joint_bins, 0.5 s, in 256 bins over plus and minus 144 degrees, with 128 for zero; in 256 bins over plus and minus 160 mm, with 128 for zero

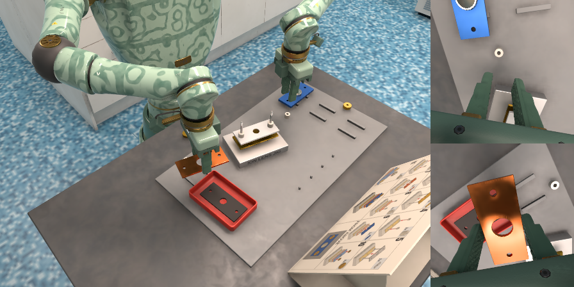R joints 93 30 -92 77 121 -104 -1, 558 -179 1013, 1 1 -100, -99 15 -1, 50. L joints 88 35 -89 99 117 -106 -1, 478 154 994, 1 1 -100, 99 -15 1, 26. Torso joints 370. Base. Camera 1038 -434 1668, -57 35 -74, 54 84 -2

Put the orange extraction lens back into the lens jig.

132 116 127 128 132 126 140 101 122 129 128 128 121 132 124 61 128 128 128 128
